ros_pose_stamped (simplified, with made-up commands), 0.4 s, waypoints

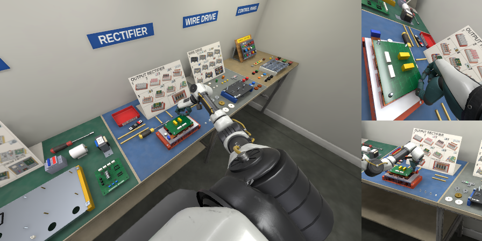R 510 -442 80, 6 5 -100, 73 68 8, 1, tips 19 34 106, 19 56 108, 6 45 63, -10 42 56, -22 42 51. Base. Head -39 48. Camera 51 -55 698, 52 -42 -75, -63 -77 0
pose: {position: {x: 0.5102, y: -0.4421, z: 0.0796}, orientation: {x: 0.401, y: 0.915, z: 0.036, w: 0.017}}
gripper: {position: 0.0014}
thumb: {thumb_x: 0.0190, thumb_y: 0.0342, thumb_z: 0.1062}
index: {index_x: 0.0186, index_y: 0.0564, index_z: 0.1076}
middle: {middle_x: 0.0063, middle_y: 0.0448, middle_z: 0.0628}
ring: {ring_x: -0.0099, ring_y: 0.0418, ring_z: 0.0562}
little: {little_x: -0.0220, little_y: 0.0416, little_z: 0.0511}
base: {forward: 0.0000, left: 0.0000, turn_left: 0.000}
head: {pan: -0.685, tilt: 0.838}

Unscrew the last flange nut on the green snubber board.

pose: {position: {x: 0.5114, y: -0.4406, z: 0.0776}, orientation: {x: 0.248, y: 0.968, z: 0.040, w: 0.011}}
gripper: {position: 0.0000}
thumb: {thumb_x: 0.0187, thumb_y: 0.0469, thumb_z: 0.0999}
index: {index_x: 0.0211, index_y: 0.0444, index_z: 0.1007}
middle: {middle_x: 0.0063, middle_y: 0.0448, middle_z: 0.0627}
ring: {ring_x: -0.0101, ring_y: 0.0413, ring_z: 0.0566}
little: {little_x: -0.0215, little_y: 0.0413, little_z: 0.0510}
base: {forward: -0.0001, left: 0.0000, turn_left: -0.001}
